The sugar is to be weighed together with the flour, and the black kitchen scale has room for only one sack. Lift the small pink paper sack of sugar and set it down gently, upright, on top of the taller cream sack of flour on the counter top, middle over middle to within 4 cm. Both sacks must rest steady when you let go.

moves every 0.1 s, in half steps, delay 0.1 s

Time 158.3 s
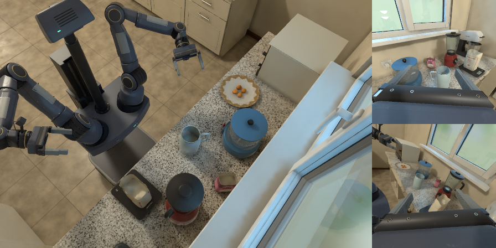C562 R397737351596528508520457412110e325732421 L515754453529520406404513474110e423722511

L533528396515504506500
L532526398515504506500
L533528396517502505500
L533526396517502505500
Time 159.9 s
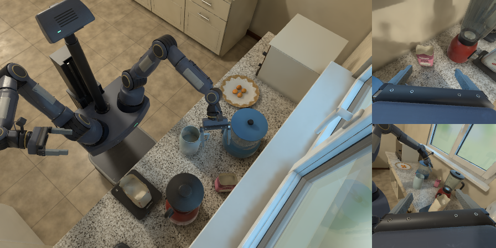C562 R397737350596528508520457412110e325732421 L547784366510570429401504490110e483723462

L548564432514502504500
L546562442512502503500
L540554459510502502500
L533548469508502501500
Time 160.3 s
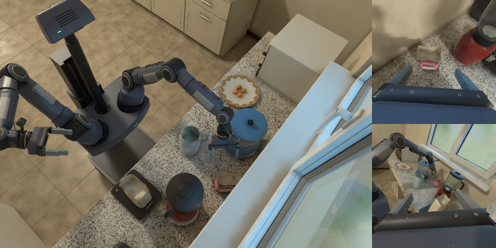C562 R397738350596528508520457412110e325732421 L557798352505577437400501493110e494738442

L525536478506500501500
L517526486
L510514491502500501500
L505506498
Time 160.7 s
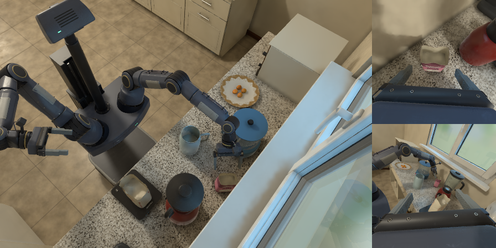C562 R397737350596528508520457412110e325732421 L562806348504580440400500493110e499749433

hold
hold
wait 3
L497496503
hold
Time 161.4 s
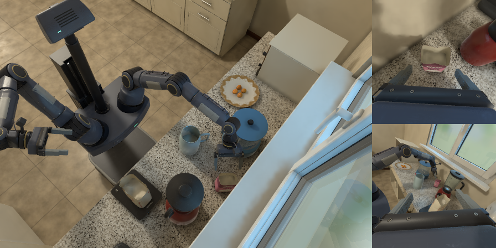C562 R397737350596528508520457412110e325732421 L562806347504580440400500493110e500751432

hold
hold
L499510493
L499522482498500499500
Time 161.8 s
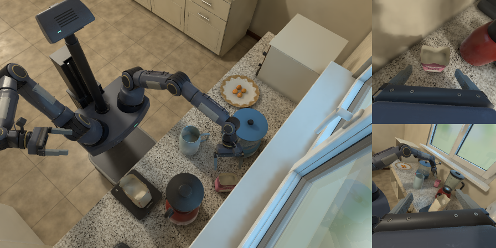C562 R397737350596528508520457412110e325732421 L562806348504580440400500493110e500750432

L500536471
L500542465
L499548462
L501548463
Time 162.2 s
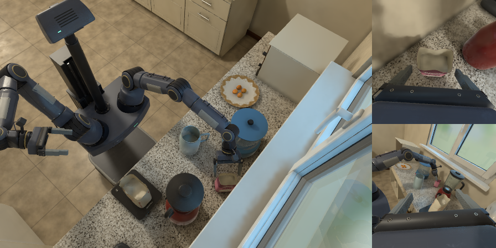C562 R397738350596528508520457412110e325732421 L562814341504580440400500494110e501757428

L501542468
L501534474
L501524483
L500518489
